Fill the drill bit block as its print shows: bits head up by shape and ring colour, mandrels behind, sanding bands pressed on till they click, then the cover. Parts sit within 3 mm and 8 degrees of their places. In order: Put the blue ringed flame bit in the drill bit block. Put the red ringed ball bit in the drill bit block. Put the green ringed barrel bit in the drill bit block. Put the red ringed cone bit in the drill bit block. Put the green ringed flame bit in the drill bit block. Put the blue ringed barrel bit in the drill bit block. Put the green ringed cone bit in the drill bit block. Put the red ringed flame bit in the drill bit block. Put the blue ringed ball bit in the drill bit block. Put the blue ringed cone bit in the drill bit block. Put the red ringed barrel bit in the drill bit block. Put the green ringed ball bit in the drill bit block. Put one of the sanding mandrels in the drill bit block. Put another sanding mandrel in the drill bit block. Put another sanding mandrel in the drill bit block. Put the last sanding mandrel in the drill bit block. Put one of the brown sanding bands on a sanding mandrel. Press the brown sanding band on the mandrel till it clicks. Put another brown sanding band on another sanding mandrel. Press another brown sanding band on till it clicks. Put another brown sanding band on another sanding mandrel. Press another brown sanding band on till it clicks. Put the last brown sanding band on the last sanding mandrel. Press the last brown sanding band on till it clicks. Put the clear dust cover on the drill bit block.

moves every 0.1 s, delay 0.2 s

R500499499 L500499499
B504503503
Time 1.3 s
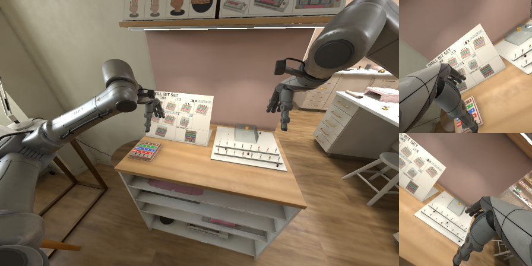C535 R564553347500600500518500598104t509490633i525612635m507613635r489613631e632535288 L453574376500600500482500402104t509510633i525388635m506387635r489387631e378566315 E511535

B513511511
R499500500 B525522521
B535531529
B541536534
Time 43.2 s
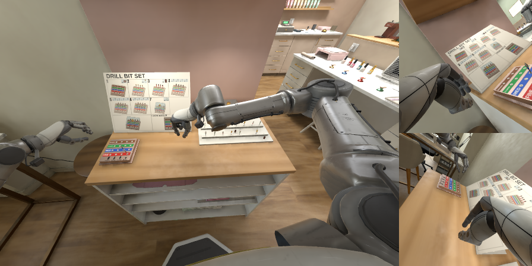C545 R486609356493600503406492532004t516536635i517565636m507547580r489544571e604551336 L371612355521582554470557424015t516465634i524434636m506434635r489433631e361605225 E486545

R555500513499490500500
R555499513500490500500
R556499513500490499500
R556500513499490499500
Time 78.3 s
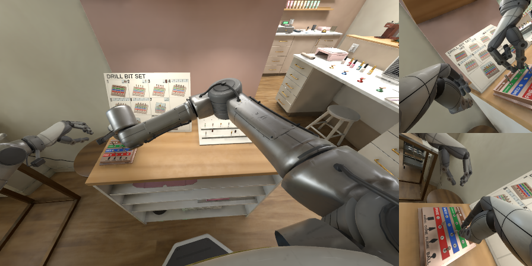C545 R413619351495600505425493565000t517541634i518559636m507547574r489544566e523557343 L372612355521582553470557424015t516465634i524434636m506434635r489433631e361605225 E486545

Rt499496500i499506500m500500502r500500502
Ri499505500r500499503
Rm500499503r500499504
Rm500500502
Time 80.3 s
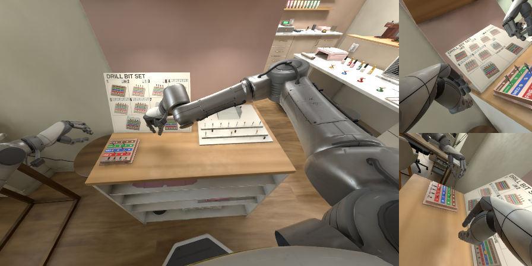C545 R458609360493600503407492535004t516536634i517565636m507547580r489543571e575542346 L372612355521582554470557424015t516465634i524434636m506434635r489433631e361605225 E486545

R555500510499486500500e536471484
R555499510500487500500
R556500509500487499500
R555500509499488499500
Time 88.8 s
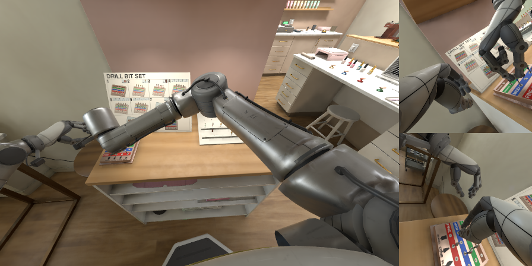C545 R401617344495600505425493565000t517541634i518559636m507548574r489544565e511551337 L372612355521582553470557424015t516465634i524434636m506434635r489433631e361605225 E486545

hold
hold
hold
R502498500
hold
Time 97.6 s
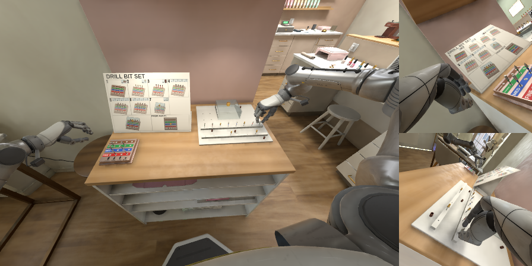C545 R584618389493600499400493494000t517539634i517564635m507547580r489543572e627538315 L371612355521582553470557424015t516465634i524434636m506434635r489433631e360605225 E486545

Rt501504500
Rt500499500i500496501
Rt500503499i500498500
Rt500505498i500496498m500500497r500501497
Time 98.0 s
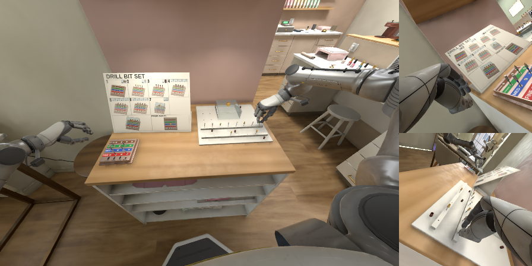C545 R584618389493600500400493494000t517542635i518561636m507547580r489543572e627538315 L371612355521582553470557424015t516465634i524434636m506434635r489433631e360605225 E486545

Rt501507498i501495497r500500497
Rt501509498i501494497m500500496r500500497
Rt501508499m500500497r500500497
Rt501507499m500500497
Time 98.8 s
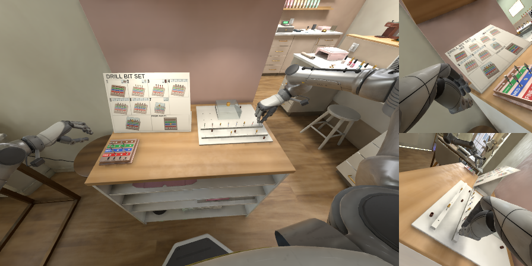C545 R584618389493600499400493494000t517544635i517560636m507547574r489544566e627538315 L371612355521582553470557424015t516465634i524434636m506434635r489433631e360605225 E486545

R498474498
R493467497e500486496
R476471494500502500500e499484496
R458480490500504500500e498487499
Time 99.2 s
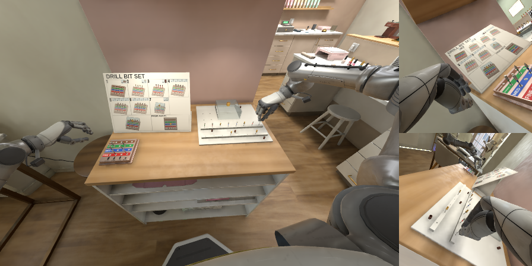C545 R584610389493600500400493494000t517544635i517560636m507547574r489545565e628534313 L371611355521582553470557424015t516465634i524434636m506434635r489433631e360605225 E486545

R446490488500506500500e497491501
R442496487500506500500e494493505
R442499486500506500500e492494507
R442500486500507501500e489493510
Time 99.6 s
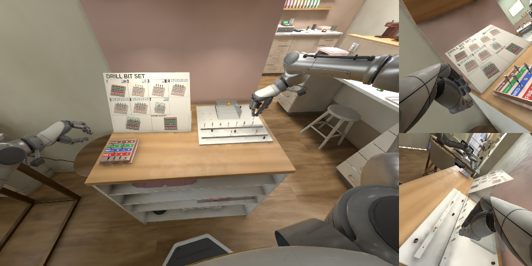C545 R566603386493600500400493500000t517543635i517560636m507547574r489545565e627529313 L371611355521582553470557424015t516465634i524434636m506434635r489433631e360605225 E486545

R442499486500508501500
R442499487501508501500
R442499487501507501500
R442500487500507501500e474488520
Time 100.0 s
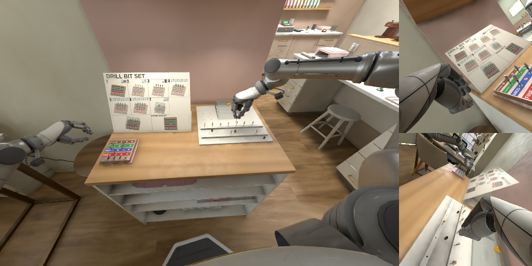C545 R543603380494600500401494510000t517543635i517560636m507547574r489545565e622526317 L371611355521582553470557424015t516465634i524434636m506434635r489433631e360605225 E486545

R442500487500508500500
R442499487501509500500t500507498
R441499486501509501500t500507498
R441499486501508501500t500507498
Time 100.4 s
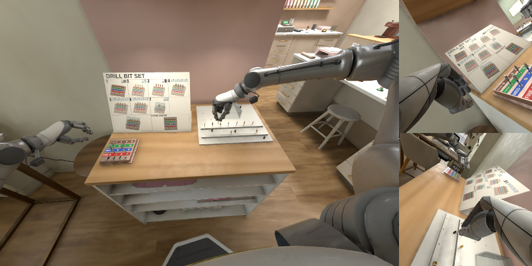C545 R519603376494600501402494521000t517543635i517560636m507547574r489545565e610519325 L371611355521582553470557424015t516465634i524434636m506434635r489433631e360604225 E486545

R442500486501508501500t500507498
R442500486501508501500t500507498
R443501487501509501500t500507498
R443500488501509501500t500507498
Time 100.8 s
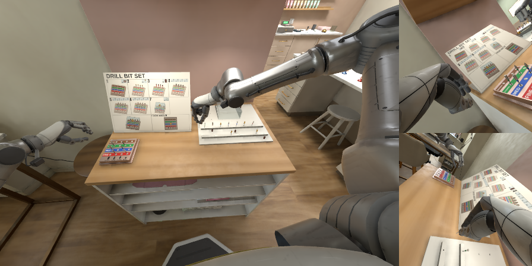C545 R495603370495600502405494532000t517543635i517560636m507547574r489545565e596519335 L372611355521582553470557424015t516465634i524434636m506434635r489433631e361604225 E486545

R442500487501509502500t500507498
R442499487500508502500t500507498e451518519
R442499487500508501500t500507498e446513516
R442499488501508500500t500507498e443512513
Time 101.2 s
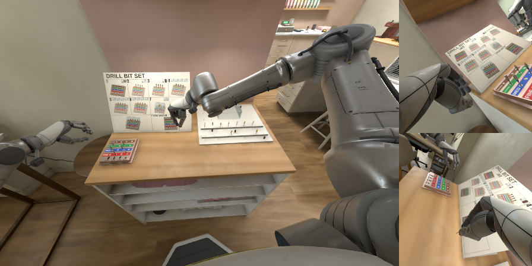C545 R471603365494600503410494543000t517543635i517560636m507547574r489545565e579528343 L372611355521582553470557424015t516465634i524434636m506434635r489433631e361604225 E486545

R443500487501508500500t500507498e442513509
R443500487501508501500t499507498e442512505
R443500487501507501500t499507498e439509500
R443499488501507501500t499507498e438508496
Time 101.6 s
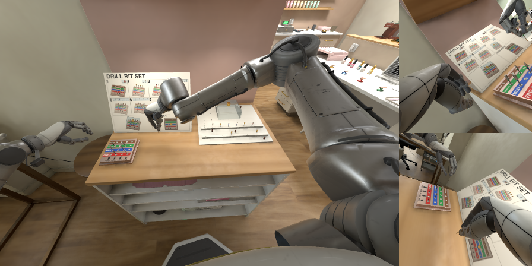C545 R447603360495600503415494553000t517543635i517560636m507547574r489545565e555532347 L372612355521582553470557424015t516465634i524434636m506434635r489433631e361605225 E486545

R443499487501507501500t499507498e439508492
R444500488501507501500t499507498e439508488
R447505488501506500500t499507498
R453512489501505500500t499507498
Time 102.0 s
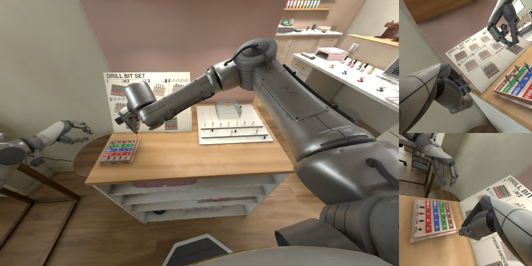C545 R423603355495600504421494561000t517543635i517560636m507547574r489545565e531534344 L372611355521582553470557424015t516465634i524434636m506434635r489433631e361604225 E486545

R469519493t499507498
R487521497t499507498
R498514500t499507498
R501505500t499507498
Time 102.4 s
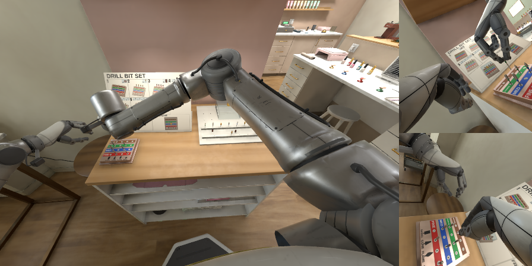C545 R407609351496600504425494565000t517543635i517560636m507547574r489545565e516540340 L372612355521582553470557424015t516465634i524434636m506434635r489433631e362605225 E486545

R501500499500500501500t499507498
Rt499507498
Rt499507498
Rt499507498
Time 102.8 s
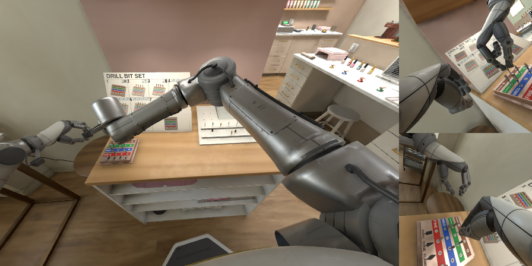C545 R406612351495600504425493565000t517543635i517560636m507547574r489545565e516542340 L372611355521582554470557424015t516465634i524434636m506434635r489433631e361605225 E486545

Rt499507498
Rt499507498
Rt499507498
Rt499507498
R503499499t499507498
R505500498t499507497
R505500498t499507497
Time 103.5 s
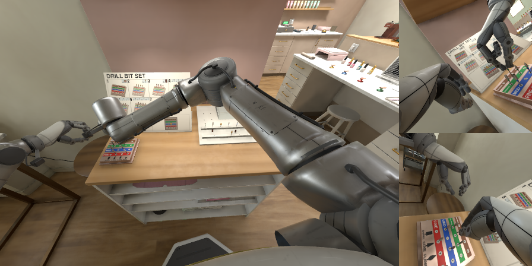C545 R407612351495600504425493565000t517543635i517560636m507547574r489545565e516542340 L372611355521582553470557424015t516465634i524434636m506434635r489433631e361605225 E486545

Rt499507498
Rt499507498
Rt499507498
Rt499507498
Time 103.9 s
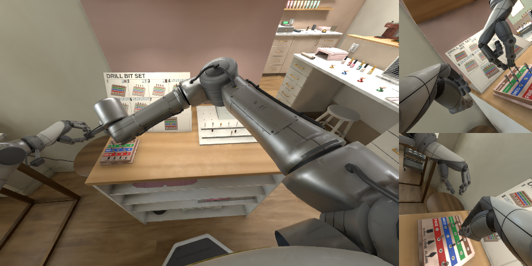C545 R407612351495600504425493565000t517543635i517560636m507547574r489545565e517542340 L372611355521582553470557424015t516465634i524434636m506434635r489433631e361605225 E486545

Rt499507498
R502499500t499507498
R503499500t499507498
Rt499507498
Rt499507498
Rt499507498
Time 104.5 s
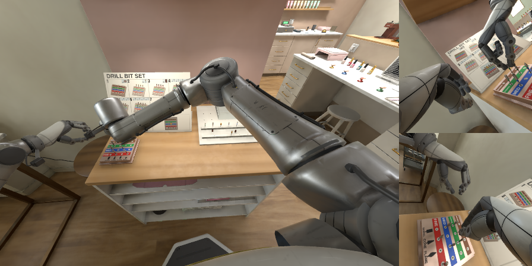C545 R408612351495600504425493565000t517543635i517560636m507547574r489545565e517542340 L372611355521582553470557424015t516465634i524434636m506434635r489433631e361605225 E486545

Rt499507498
Rt499507498
Rt499507498
Rt499507498
Rt499507498
Rt499507498
R501499499t499507498
R500500498t499507498
R499502498t499507498
R500503499t499507498
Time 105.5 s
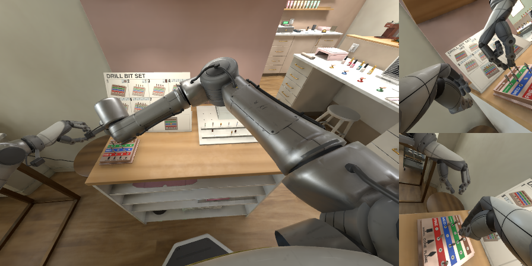C545 R408613351495600504425493565000t517543635i517560636m507547574r489545565e517542340 L372611355521582553470557424015t516465634i524434636m506434635r489433631e361605225 E486545

R501504499t499507498
R501505499t499507498
R501506499t499507498e495503498
R500507500t499507498
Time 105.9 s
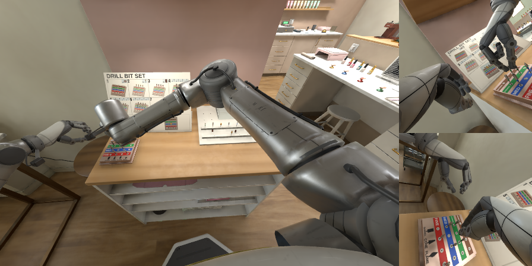C545 R407615351495600504425493565000t517543635i517560636m507547574r489545565e517544340 L372611355521582553470557424015t516465634i524434636m506434635r489433631e361605225 E486545

R500506499t499507498
R500503499t499507498
Rt499507498
Rt499507498
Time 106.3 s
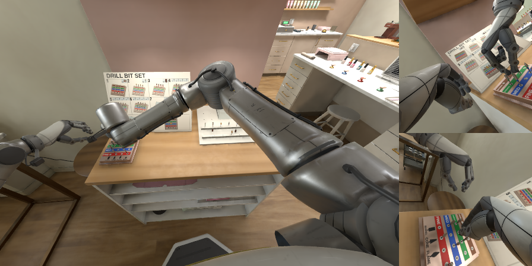C545 R407617351495600505425493565000t517543635i517560636m507547574r489545565e516545340 L372611355521582553470557424015t516465634i524434636m506434635r489433631e361604225 E486545

Rt499507497
Rt499504499i500496499
Rt500501500i500499500
Rt500499500i500501500
hold
Rt500499500i500501500
Rt500499500i500501500
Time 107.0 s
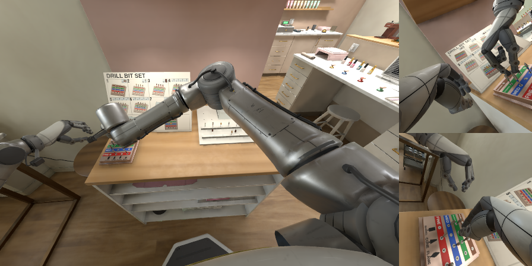C545 R407617351495600504425493565000t517542635i517561636m507547574r489545565e516545340 L372611355521582553470557424015t516465634i524434636m506434635r489433631e361604225 E486545

Rt499496500i499504500
Rt499493499i499506499m500500502r500499502
Rt499495499r500499504
Ri500502500m500500502r500499504
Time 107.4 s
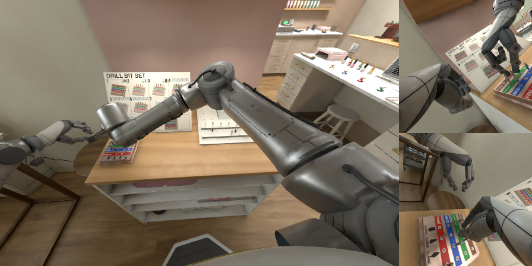C545 R407617351495600504425493565001t516538635i517564636m507547575r489544566e516545340 L372611355521582553470557424015t516465634i524434636m506434635r489433631e361604225 E486545

Ri500499501m500500502r500500503
Rm500500502r500500502
R502494499t500501500i500498500m500500502
R502485499m499500502
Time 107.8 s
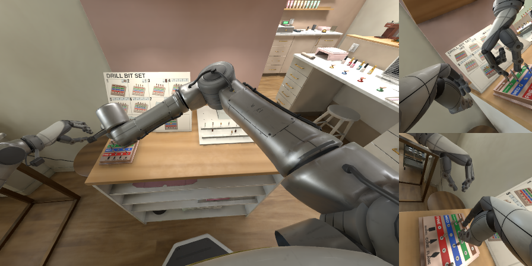C545 R407617351495600504425493565005t516536634i517566636m507547578r489543570e516545340 L372611355521582553470557424015t516465634i524434636m506434635r489433631e361604225 E486545

R509479501m499500502
R526478505500498500500
R543483510500496500500e541484514
R554491512500494500500e551488515
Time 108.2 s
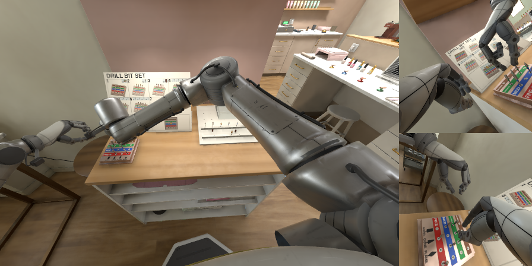C545 R411610352495600505424493565003t516536634i517565636m506547580r489543571e521540342 L372611355521582554470558424015t516465634i524434636m506434635r489433631e361604225 E486545

R558497512500493500500e555493513
R559500513499493499500e558495510
R559500513499492499500e558494506
R560500513499492500500e558493502
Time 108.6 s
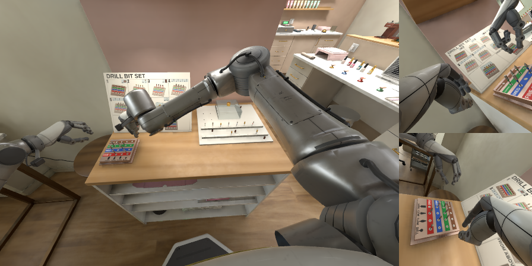C545 R433608357494600505419492558003t516536634i517565636m506547580r489543571e544537347 L372612355521582553470557424015t516465634i524434636m506434635r489433631e361605225 E486545

R560500513499492500500
R560500513500492499500
R560500512500492499500
R560499513499491500500e549484487
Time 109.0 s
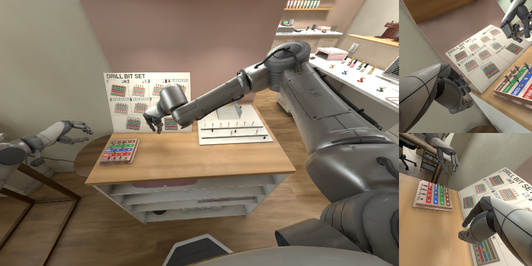C545 R457609362494600504413492548003t516536634i517565636m506547580r489543571e568534347 L372612355521582554470557424015t516465634i524434636m506434635r489433631e361605225 E486545

R560500513499491500500e544480484
R559499513500491500500e540475481
R559500512500491499500e533471480
R559499513499491499500
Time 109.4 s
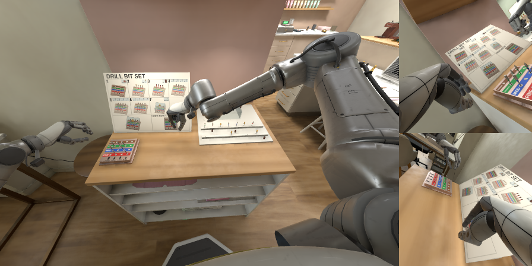C545 R481608368493600503407492537003t516536634i517565636m506547580r489543571e588527340 L372611355521582554470557424015t516465634i524434636m506434635r489433631e361605225 E486545

R559499514499492499500e517462479
R557499514500493499500e522482482
R555500512500492499500e533508484
R556500511500491499500e540524484
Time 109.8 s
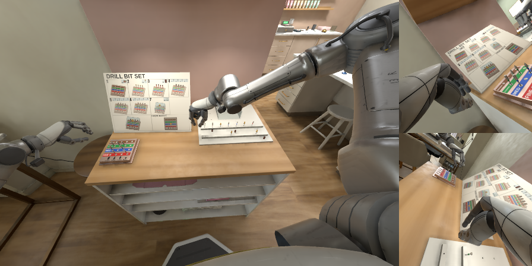C545 R504608374493600502404493526003t516536634i517565636m506547580r489543571e600515331 L372612355521582554470557424015t516465634i524434636m506434635r489433631e361605225 E486545

R558500511499491500500e540528482
R559499512499491500500e533525483
R559499512499491499500e526519484
R559499512500492499500
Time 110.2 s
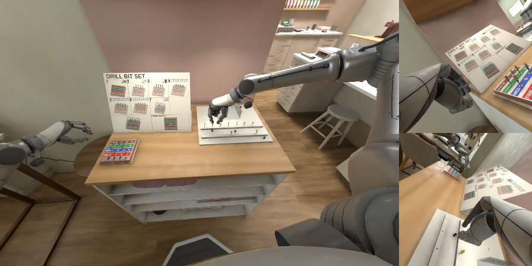C545 R527609379492600501401492514003t516536634i517565636m506547580r489543571e615525323 L371611355521582553470557424015t516465634i524434636m506434635r489433631e360605225 E486545

R558499512499492499500
R559500513499493499500
R558500513499493500500e508509494
R556500512500493500500e504507498
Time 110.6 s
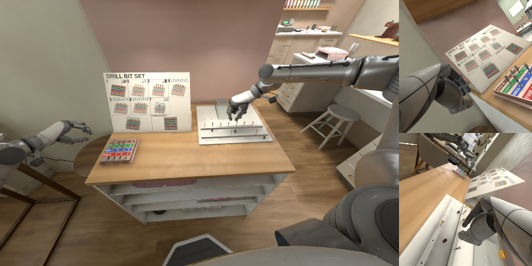C545 R551608384493600500400493503003t516536634i517565636m506547580r489543571e624531317 L371611355521582554470557424015t516465634i524434636m506434635r489433631e360605225 E486545

R551501511500494499500e501507501
R538505508500496499500
R525507505499497499500
R511505502
